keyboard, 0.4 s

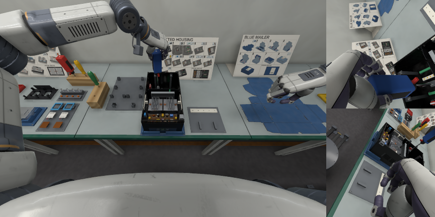R 431 335 266, 0 100 0, -100 0 9, 9, tips 17 30 107, 18 64 108, 6 44 74, -10 40 66, -21 39 60. L -27 287 503, -10 90 42, -97 -1 -23, 36, tips 15 -20 124, 21 -71 126, 4 -70 125, -12 -70 122, -28 -66 109. Base. Head 0 54. Camera 611, 0 81 58, 100 0 0

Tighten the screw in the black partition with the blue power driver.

L> f7 x15
